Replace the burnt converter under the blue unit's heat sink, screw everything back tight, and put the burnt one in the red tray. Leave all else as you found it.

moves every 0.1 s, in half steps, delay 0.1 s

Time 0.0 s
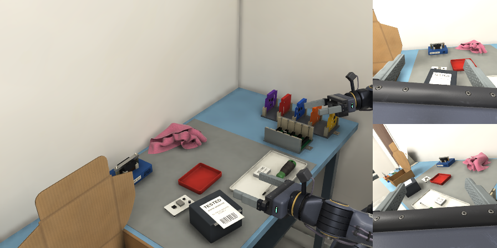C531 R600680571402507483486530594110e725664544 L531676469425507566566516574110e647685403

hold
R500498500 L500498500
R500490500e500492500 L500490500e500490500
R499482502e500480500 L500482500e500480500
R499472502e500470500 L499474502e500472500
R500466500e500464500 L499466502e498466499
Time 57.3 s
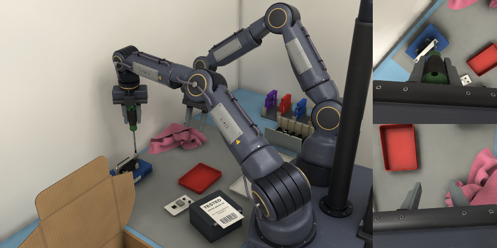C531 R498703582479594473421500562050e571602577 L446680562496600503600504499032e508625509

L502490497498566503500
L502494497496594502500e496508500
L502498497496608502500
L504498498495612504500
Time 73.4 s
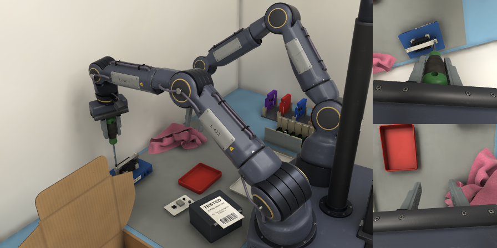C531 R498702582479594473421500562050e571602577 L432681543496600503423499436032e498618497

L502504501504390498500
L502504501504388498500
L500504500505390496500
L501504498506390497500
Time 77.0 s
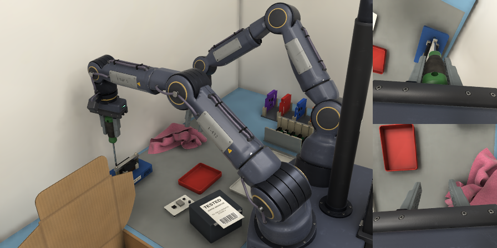C531 R498702582479594473421500562050e571602577 L432680543497600503419496558032e496617494

L501498498495614504500
L501498498497614505500
L501500498498606503500
L502504497497572501500
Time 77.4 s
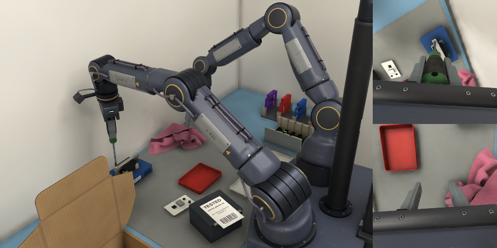C531 R498702582479594473421500562050e571602577 L432680544496600503488497599032e495617492

L502510497499526502500
L502508497502466501500
L504504498504418498500
L501504498503396495500
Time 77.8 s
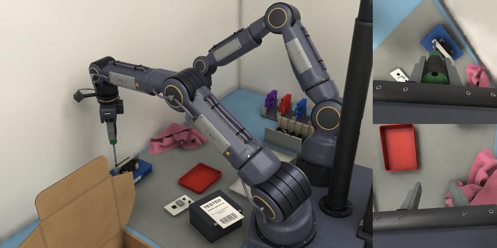C531 R498702582479594473421500562050e571602577 L432681543496600504473496596032e495617492

L503504499503390495500e509512521
L503504499504388498500
L504504500504390498500
L503504499505390496500
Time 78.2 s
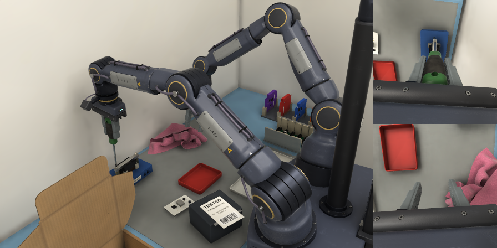C531 R498702582479594473421500562050e571602577 L432681543496600503413495548032e497617494

L503504499505388496500
L503504499505388496500
L503504499505390496500
L502504501505392496500
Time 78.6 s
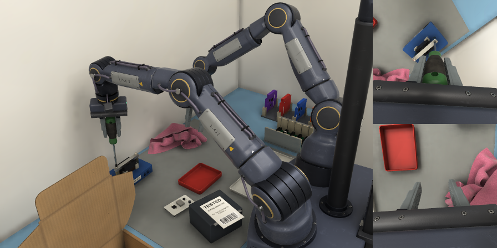C531 R498702582479594473421500562050e571602577 L432681543496600503404497471032e498618496

L502504501505390496500
L502504501505390496500e509512517
L503504499505388496500
L503504499504388498500
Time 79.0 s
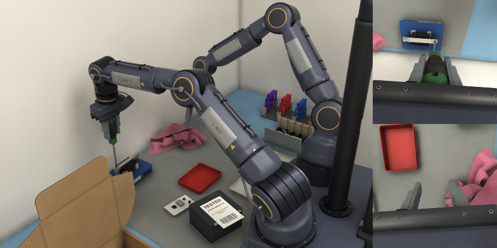C531 R498702582479594473421500562050e571602577 L432681544497600503453501412032e500619499

L501504498504388498500
L500504500505390496500
L501504498505390496500
L501504498504388498500
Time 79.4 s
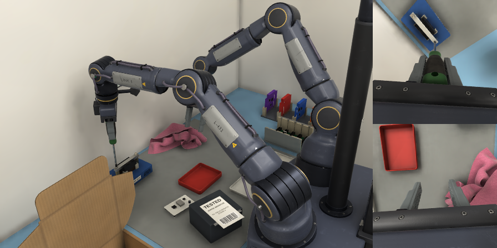C531 R498702582479594473421500562050e571602577 L432681544497600503531504405032e501620500

L501504498504390498500e508514514
L501504498504390498500
L501504498504390498500
L501504498504388498500
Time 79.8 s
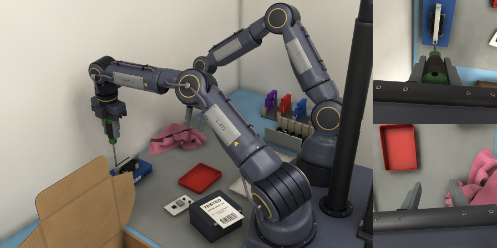C531 R498702582479594473421500562050e571602577 L432681544496600503590505456032e502622503

L501504498504398498500
L501504498503434499500
hold
hold
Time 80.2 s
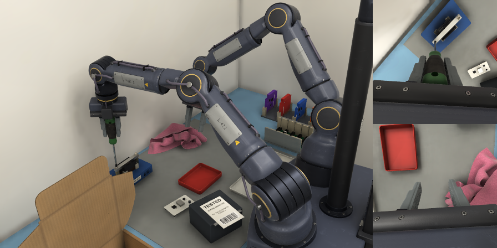C531 R498702582479594473421500562050e571602577 L432681544496600503600504503032e503622503

hold
L501496498499514502500
L501490498499534502500
L501490498498566503500
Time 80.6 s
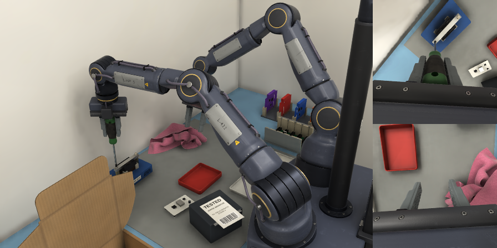C531 R498702582479594473421500562050e571602577 L431680544496600503600504491032e502622503

L501494498498596503500e495500497
L504496498496610502500
L504498498495614504500
L503498499495612504500
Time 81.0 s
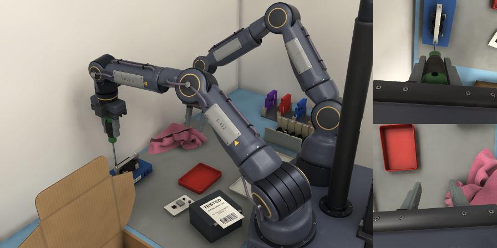C531 R498702582479594473421500562050e571602577 L432680544496600503567505426032e502620502

L503498499495614504500
L502498497496612502500
L502498497496612502500
L502498497495612504500e492502493
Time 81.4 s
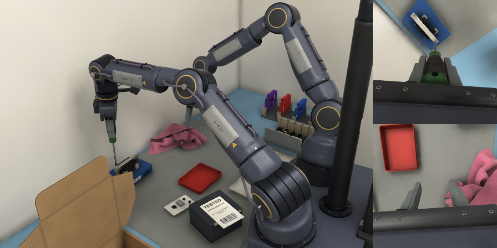C531 R498702582479594473421500562050e571602577 L432680544496600503489503401032e500619499

L504498498495614504500
L504498498496612502500
L502498497496612502500
L500498496497612505500
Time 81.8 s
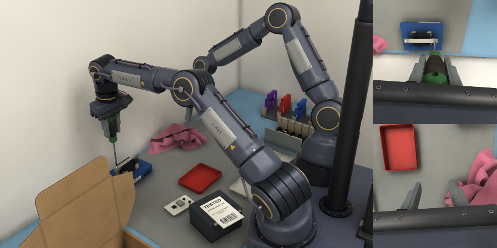C531 R498702582479594473421500562050e571602577 L432680544497600503419499441032e499618497

L502498497497614505500e493500496
L504498498495614504500
L502498497495614504500
L501498498496612502500
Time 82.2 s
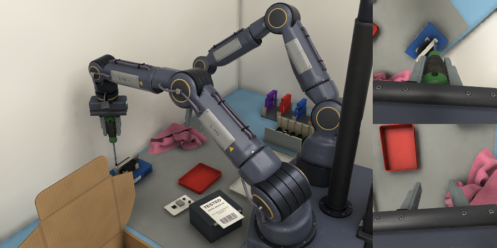C531 R498702582479594473421500562050e571602577 L432680544496600503402496520032e498618495

L501498498496614502500
L501498498495612504500
L502496497497614505500
L502498497498612503500
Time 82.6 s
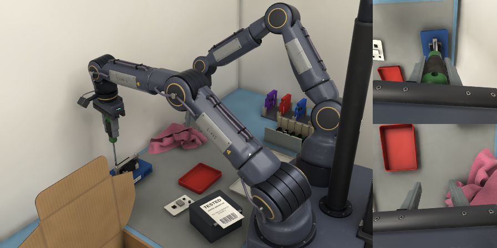C531 R498702582479594473421500562050e571602577 L432680544496600503450496586032e495617493

L501500498496606502500e494508499
L501506498496574502500
L503510499499530502500
L504508498503468499500
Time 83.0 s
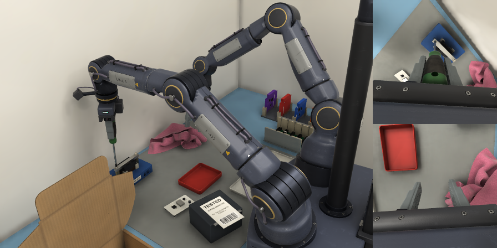C531 R498702582479594473421500562050e571602577 L432681544497600503500497600032e495618492

L502504497504418498500
L502504497504396498500
L503504499502388497500
L503504499505388496500
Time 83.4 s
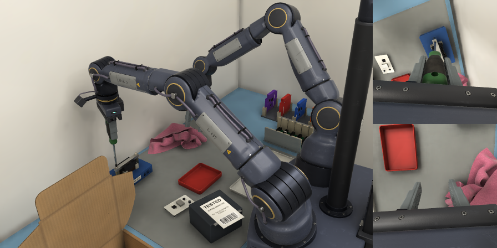C531 R498702582479594473421500562050e571602577 L432681543496600503446495584032e496617493

L503504499505390496500
L503504499505390496500
L503504499505390496500e509510517
L503504499505388496500
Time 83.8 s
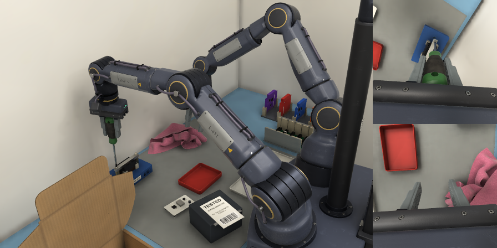C531 R498702582479594473421500562050e571602577 L432681543497600503401496511032e498618496

L503504499505388496500
L503504499504390498500
L503504499505388496500
L501504498505390496500
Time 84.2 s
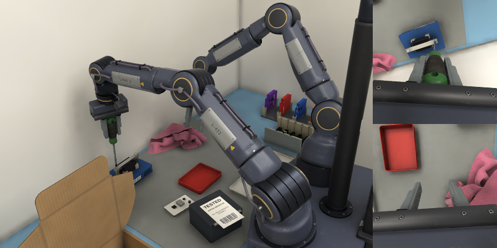C531 R498702582479594473421500562050e571602577 L432681544496600503423499437032e499619498

L501504498505388496500
L501504498505390496500
L501504498505388496500e506512517
L501504498504390498500
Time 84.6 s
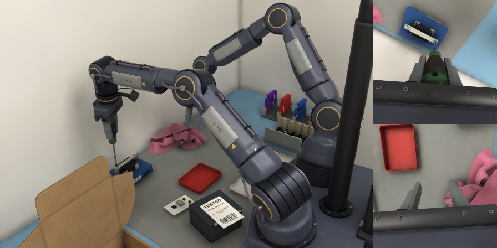C531 R498702582479594473421500562050e571602577 L432681544497600504492503400032e500620500

L502504501504390498500
L501504498504390498500
L501504498505388496500
L501504498505388496500
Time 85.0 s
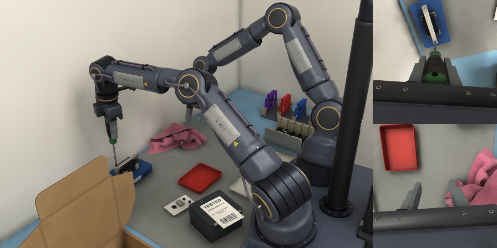C531 R498702582479594473421500562050e571602577 L432681544496600503565505424032e502621502

L501504498504388498500
L501504498504388498500
L501504498504396498500e505514512
L501504498503436499500
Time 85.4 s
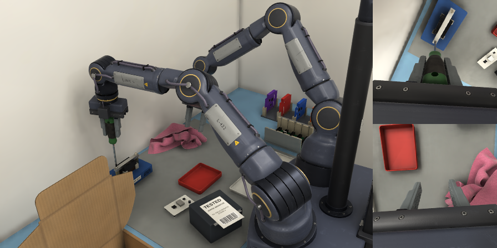C531 R498702582479594473421500562050e571602577 L431681544496600503600504492032e502622504

L501504498502474501500
hold
hold
L501496498500514500500
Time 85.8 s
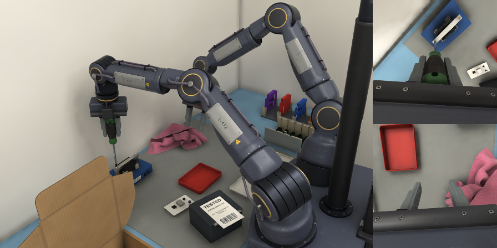C531 R498702582479594473421500562050e571602577 L432681544496600503600504503032e503623504

L501490498499534502500
L501490498498566503500
L501492498498596503500
L502496497496610502500
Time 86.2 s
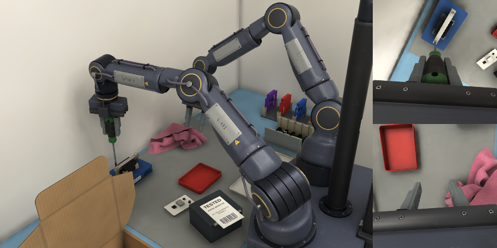C531 R498702582479594473421500562050e571602577 L431680544496600503591505459032e502621503

L502498497495614504500e493502496
L503498499495614504500
L504498500496612502500
L504498498496616502500
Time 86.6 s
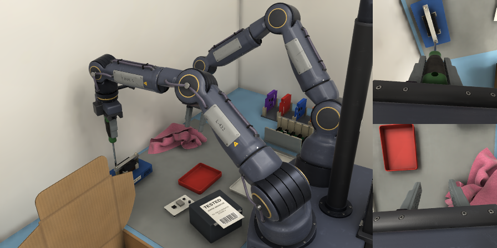C531 R498702582479594473421500562050e572602577 L432680544496600503530504405032e501620501

L502498497495612504500
L502498497495614504500
L502498497496614502500
L502498497496612502500e492502493
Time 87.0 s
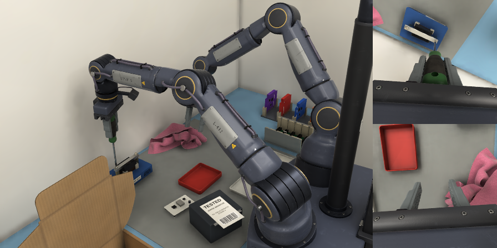C531 R498702582479594473421500562050e572602577 L432680544497600503450501413032e499619498

L502498497497616505500
L504498498495614504500
L502498497495614504500
L502500497496612502500
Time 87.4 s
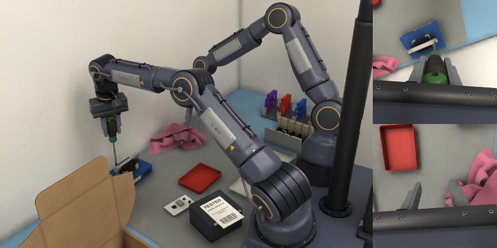C531 R498702582479594473421500562050e571602577 L432680544496600503402497479032e498618497

L502498497496614502500
L501496498497614505500e493502496
L501498498497614505500
L502498497495612504500
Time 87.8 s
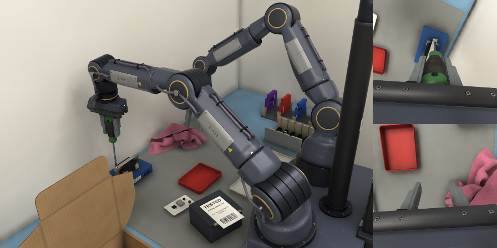C531 R498702582479594473421500562050e571602577 L432680544496600503419495558032e497618495

L502498497495614504500
L501498498496616502500
L501500498496606502500
L501506498498574503500
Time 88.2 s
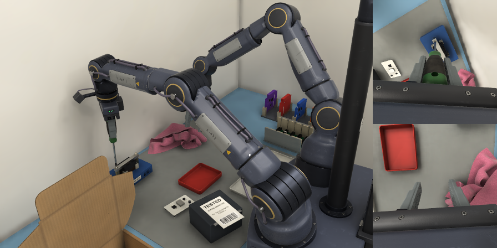C531 R498702582479594473421500562050e571602577 L431680543497600503488497599032e495618492

L504510498499528502500
L504508498501468498500
L502504497504418498500e507506516
L502504497505394496500
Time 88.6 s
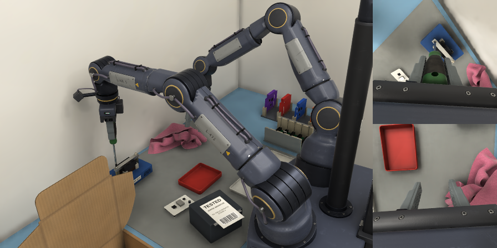C531 R498702582479594473421500562050e571602577 L432681543496600503483496598032e495617492

L503504499502390497500
L503504499502388497500
L503504499504392498500
L504504498505390496500
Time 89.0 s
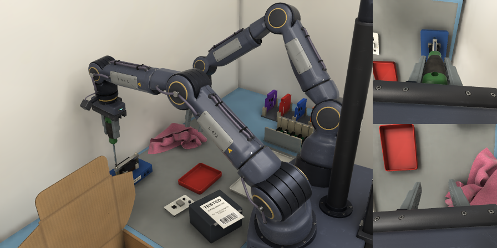C531 R498702582479594473421500562050e571602577 L432681543496600503413495549032e497618495

L503504499505388496500
L503504499505388496500
L503504499505390496500e509510517
L503504499505390496500
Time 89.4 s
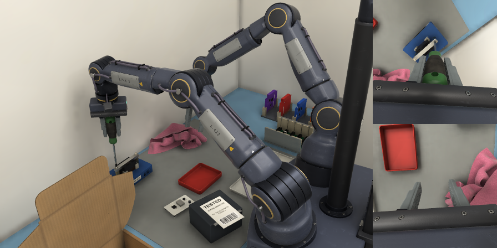C531 R498702582479594473421500562050e571602577 L432681543497600503404498471032e499618497

L503504499504390498500
L503504499505388496500
L501504498505388496500
L500504500505390496500
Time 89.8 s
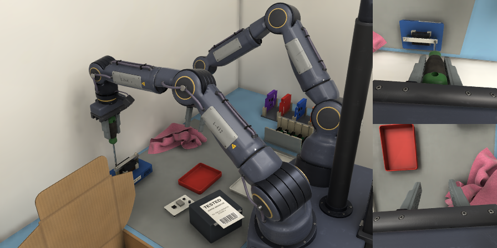C531 R498702582479594473421500562050e571602577 L432681544496600503453501412032e500619499

L500504500504388498500
L501504498504388498500
L501504498505388499500e509510517
L501504498505388499500
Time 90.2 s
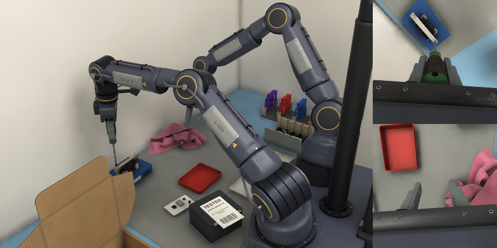C531 R498702582479594473421500562050e571602577 L432681544496600503531504405032e501621501

L501504498504390498500
L501504498505388496500
L501504498505390496500
L501504498504390498500
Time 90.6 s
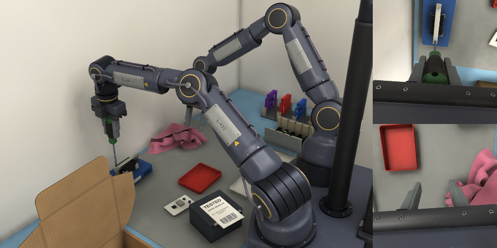C531 R498702582479594473421500562050e571602577 L432681544496600503589505456032e502622503

L501504498504396498500
L501504498503432499500
hold
hold
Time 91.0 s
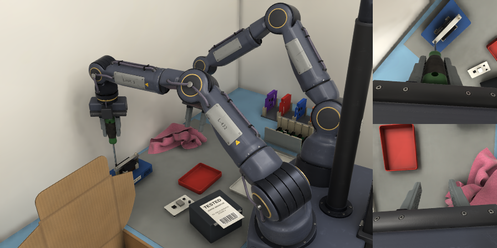C531 R498702582479594473421500562050e571602577 L432681544496600503600504503032e503622504

hold
L501496498500514500500
L501490498499534502500e497504501
L501490498498566503500e497502501
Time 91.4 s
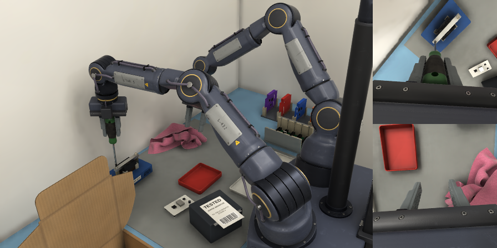C531 R498702582479594473421500562050e571602577 L431680544496600503600504491032e503623504

L503494499497596505500
L504496498496610502500
L502496497496612502500
L502498497495612504500
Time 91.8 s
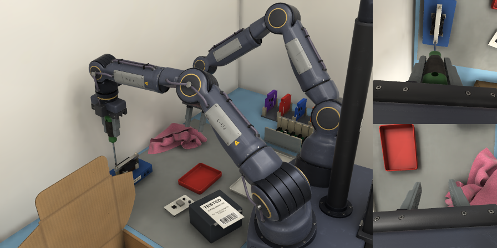C531 R498702582479594473421500562050e572602577 L431679544496600503567505426032e502621502

L503498499495616504500
L503498499495616504500
L502498497496612502500e493502496
L502498497496612502500
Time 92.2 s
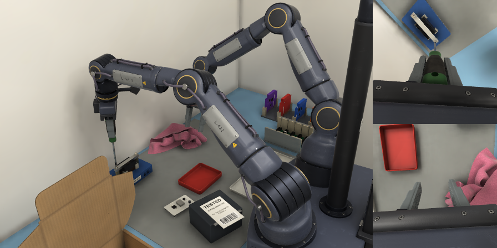C531 R498702582479594473421500562050e571602577 L432679544496600504490503401032e501620500

L504500498495616504500
L502500497495616504500
L502498497495612504500
L502496497496614502500
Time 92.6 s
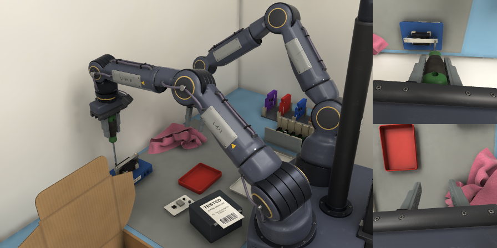C531 R498702582479594473421500562050e571602577 L432680544496600503419499442032e499619498

L502496497496612502500
L502498497497614505500
L502500497497614505500e496502495
L502498497495616504500
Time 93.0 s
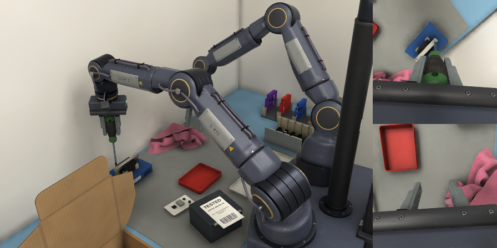C531 R498702582479594473421500562050e571602577 L432679543496600503402496521032e498618496

L501498498495614504500
L501496498495614504500
L502498497495612504500
L502498497496614502500
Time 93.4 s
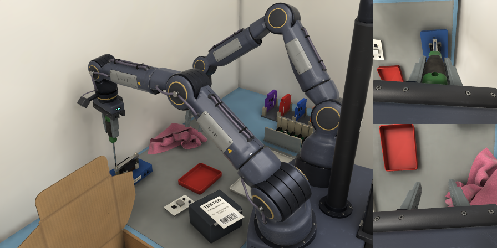C531 R498702582479594473421500562050e572602577 L432679544496600503449496586032e496618494

L501500498496608502500
L501506498498572503500
L503510499
L504508498503468499500e504502509
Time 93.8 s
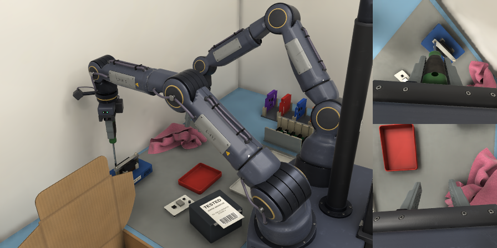C531 R498702582479594473421500562050e572602577 L432681544496600503500497600032e495618492

L502504497504418498500e507506516
L501504498505394496500
L503504499503392495500
L503504499502390497500
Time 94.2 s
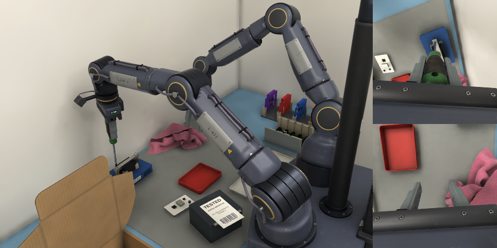C531 R498702582479594473421500562050e571602577 L431681543497600503439495579032e496618494

L503504499504388498500
L504504498505388496500
L503504499505388496500
L503504499505388496500
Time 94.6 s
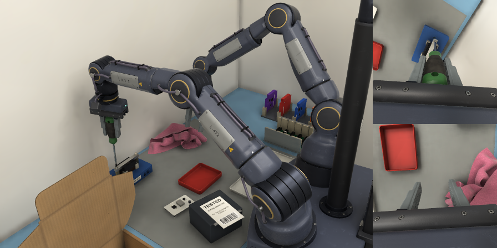C531 R498702582479594473421500562050e571602577 L432681543497600503401496511032e498618496

L503504499505390496500e509508517
L503504499505388496500
L503504499504388498500
L503504499505388496500
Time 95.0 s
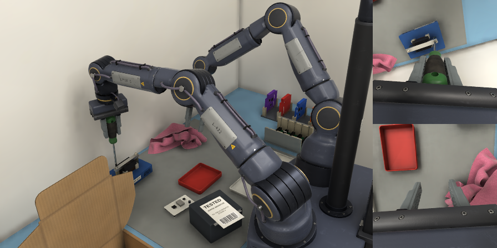C531 R498702582479594473421500562050e571602577 L432681544496600503423499437032e500619499

L501504498505390496500
L501504498505390496500
L501504498505388496500
L501504498504390498500e505514515
